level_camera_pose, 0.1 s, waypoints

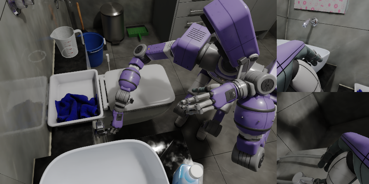R -118 1055 487, -51 86 0, 21 12 -97, 23, tips 16 28 124, 21 65 125, 4 66 125, -12 68 122. L 195 519 356, -78 57 25, 53 40 75, 96, tips 15 12 123, 21 -106 124, 4 -106 125, -13 -107 122. Camera 1466, 3 81 58, 100 -4 0
R471764372449586500521512403023t500500500i500500500m500500500r500500500 L549630339422557525553540575096t500500500i500500500m500500500r500500500

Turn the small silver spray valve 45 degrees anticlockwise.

R469766372448586500522513403025t500499501i500502500 L549630339421557524552540575096
